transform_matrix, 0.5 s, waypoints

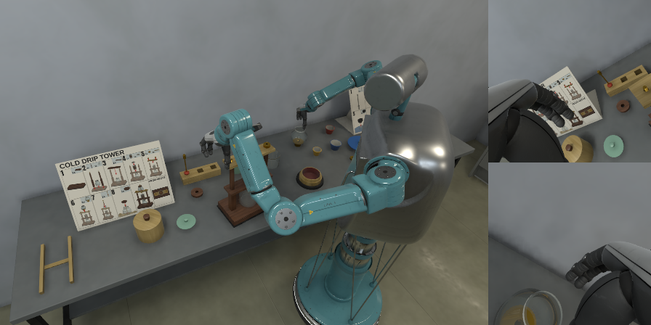R 407 -502 161, -1 0 -100, 50 -87 -1, 77, tips 15 0 125, 21 93 126, 4 93 125. L 561 257 448, 0 0 -100, -90 43 0, 74, tips 15 -2 124, 21 -91 126, 4 -91 125. Base. Camera 223 960 1104, 25 -71 -65, -94 -35 2
right matrix: 0.867 0.498 -0.008 0.407 0.498 -0.867 0.003 -0.502 -0.006 -0.007 -1.000 0.161; gripper: 0.077; thumb: 0.015 0.000 0.125; index: 0.021 0.093 0.126; middle: 0.004 0.093 0.125
left matrix: -0.434 -0.901 -0.004 0.561 -0.901 0.434 -0.004 0.257 0.005 0.002 -1.000 0.448; gripper: 0.074; thumb: 0.015 -0.002 0.124; index: 0.021 -0.091 0.126; middle: 0.004 -0.091 0.125
base: 0.000 0.000 0.000

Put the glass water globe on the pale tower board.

right matrix: 0.872 0.490 0.003 0.410 0.490 -0.872 -0.002 -0.501 0.002 0.003 -1.000 0.111; thumb: 0.016 0.001 0.125
left gripper: 0.075
